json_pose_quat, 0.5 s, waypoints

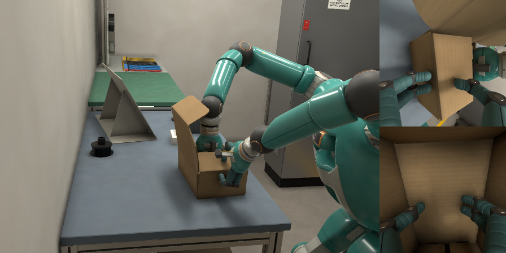R 517 -25 16, -1 4 -100, -98 -20 1, 67, tips 0 -42 142, 12 42 143, -12 41 143. L 486 79 88, 28 -69 -66, -1 -69 72, 38, tips 0 28 130, 12 -27 130, -12 -27 130. Base. Camera 697 1136 566, -9 -95 -31, -100 8 5
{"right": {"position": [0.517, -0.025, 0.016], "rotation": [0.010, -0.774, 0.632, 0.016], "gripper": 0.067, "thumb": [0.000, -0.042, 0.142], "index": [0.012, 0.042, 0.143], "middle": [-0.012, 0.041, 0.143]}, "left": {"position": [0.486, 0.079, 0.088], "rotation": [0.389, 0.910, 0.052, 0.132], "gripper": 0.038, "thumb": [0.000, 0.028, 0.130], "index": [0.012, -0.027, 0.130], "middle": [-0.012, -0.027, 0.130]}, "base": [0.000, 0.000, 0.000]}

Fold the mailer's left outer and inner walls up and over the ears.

{"right": {"position": [0.516, -0.027, 0.000], "rotation": [0.016, -0.774, 0.633, 0.017], "gripper": 0.053, "thumb": [0.000, -0.039, 0.142], "index": [0.012, 0.037, 0.146], "middle": [-0.012, 0.040, 0.143]}, "left": {"position": [0.490, 0.074, 0.077], "rotation": [0.264, 0.953, 0.065, 0.132], "gripper": 0.036, "thumb": [0.000, 0.028, 0.129], "index": [0.012, -0.025, 0.131], "middle": [-0.012, -0.026, 0.131]}}
